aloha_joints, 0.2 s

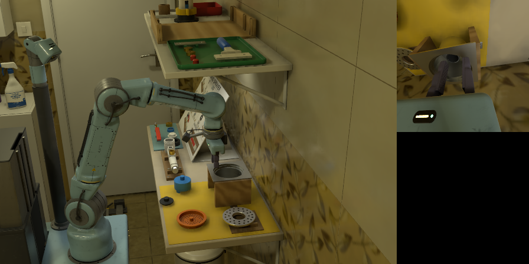R joints 20 13 27 98 -30 84 -17, 500 16 120, 1 0 -100, -2 100 0, 29. Torso joints 385. Camera 248 -1405 839, 13 91 -39, 99 -15 -3
[0.344, 0.225, 0.465, 1.705, -0.531, 1.458, -0.294, 0.40, 0.385]

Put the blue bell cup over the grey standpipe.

[0.342, 0.118, 0.477, 1.853, -0.459, 1.395, -0.263, 0.36, 0.385]
